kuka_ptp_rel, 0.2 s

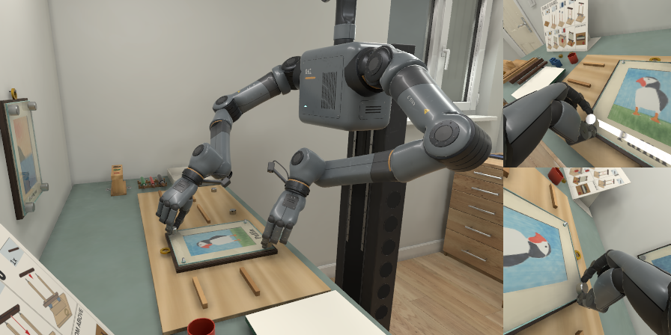R joints 55 36 -89 89 12 -44 57, 603 4 45, 26 -17 -95, 75 66 8, 10, tips 17 28 124, 25 65 125, 6 44 74, -13 40 67. L joints 14 63 -75 131 -7 -84 141, 384 183 43, 18 -24 -95, -64 -76 8, 9, tips 16 -29 124, 25 -65 125, 6 -44 74, -13 -40 67. Torso joints 729. Base. Camera 735 886 425, -38 -89 -23, -92 39 0

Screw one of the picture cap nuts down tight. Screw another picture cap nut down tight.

R: PTP_REL {A1 0.57, A2 1.63, A3 -1.94, A4 -0.04, A5 -3.46, A6 6.63, A7 -4.80}
R: GRIP(0.0)
R: SET_thumb({thumb_x 1.2, thumb_y 1.9, thumb_z -0.2})
R: SET_index({index_x 0.7, index_y -2.8, index_z -1.0})
R: SET_middle({middle_x 0.0, middle_y -0.2, middle_z -1.1})
R: SET_ring({ring_x 0.3, ring_y -0.1, ring_z -1.5})
L: PTP_REL {A1 -2.47, A2 -3.95, A3 1.48, A4 -1.36, A5 -1.67, A6 -5.00, A7 8.13}
L: GRIP(0.0)
L: SET_thumb({thumb_x 0.4, thumb_y -3.6, thumb_z -1.8})
L: SET_index({index_x -0.1, index_y 3.3, index_z -1.7})
L: SET_middle({middle_x 0.0, middle_y 0.2, middle_z -1.6})
L: SET_ring({ring_x 0.2, ring_y 0.2, ring_z -1.6})
